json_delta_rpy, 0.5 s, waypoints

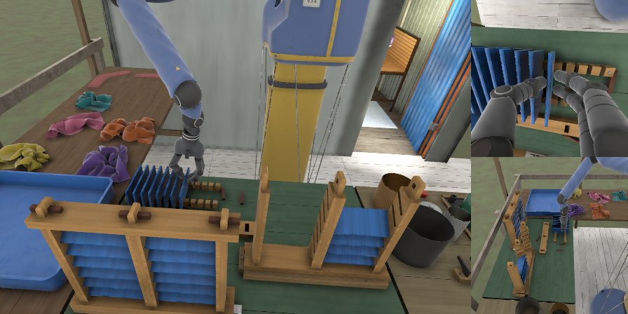R 590 -511 882, 0 -15 -99, 1 99 -15, 12, tips 0 -17 175, 15 17 178, -15 17 178. Base. Camera 1441 -305 1613, -81 -2 -59, -5 100 4

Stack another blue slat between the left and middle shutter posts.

{"arm": {"position": {"x": -0.3, "y": -1.5, "z": -1.0}, "rotation": {"roll": 0.1, "pitch": -0.1, "yaw": 0.0}, "grip": 0.02, "thumb": {"thumb_x": 0.0, "thumb_y": 3.4, "thumb_z": 1.2}, "index": {"index_x": 0.0, "index_y": -4.5, "index_z": 0.0}, "middle": {"middle_x": 0.0, "middle_y": -4.8, "middle_z": 0.1}}}
